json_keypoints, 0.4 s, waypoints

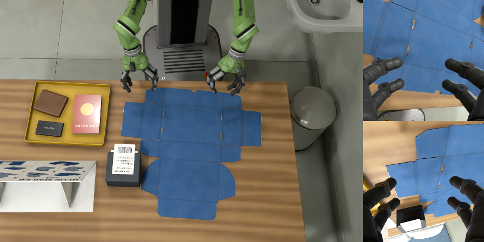R 549 -246 940, 42 14 -90, 13 97 21, 80, tips 18 -48 147, 18 48 147, -18 48 147, -18 -48 147. L 592 57 938, 48 -29 -83, 0 -94 34, 60, tips 18 38 138, 18 -38 139, -18 -38 139, -18 38 139. Base. Camera 1327 -233 2399, -39 8 -92, 10 99 4
{"right": {"points": [498.5, -262.4, 1047.8, 542.2, -294.4, 929.6, 555.5, -197.4, 950.7], "thumb": [18.4, -48.3, 147.0], "index": [18.4, 47.8, 147.0], "middle": [-18.4, 47.7, 147.0], "ring": [-18.4, -47.7, 147.0]}, "left": {"points": [534.3, 92.2, 1037.4, 591.9, 19.4, 951.5, 591.9, 94.5, 924.8], "thumb": [18.4, 37.9, 138.3], "index": [18.4, -37.9, 138.7], "middle": [-18.4, -37.9, 138.7], "ring": [-18.4, 37.9, 138.7]}, "base": [0.0, 0.0, 0.000]}

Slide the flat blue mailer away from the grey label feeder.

{"right": {"points": [498.6, -262.5, 1047.7, 542.2, -294.5, 929.4, 555.5, -197.4, 950.5], "thumb": [18.4, -48.7, 147.0], "index": [18.4, 47.9, 147.0], "middle": [-18.4, 47.9, 147.0], "ring": [-18.4, -47.9, 147.0]}, "left": {"points": [536.3, 112.1, 1038.6, 591.8, 56.4, 939.6, 581.8, 133.8, 922.6], "thumb": [18.4, 38.1, 138.7], "index": [18.4, -38.0, 138.7], "middle": [-18.4, -38.0, 138.7], "ring": [-18.4, 38.0, 138.7]}}
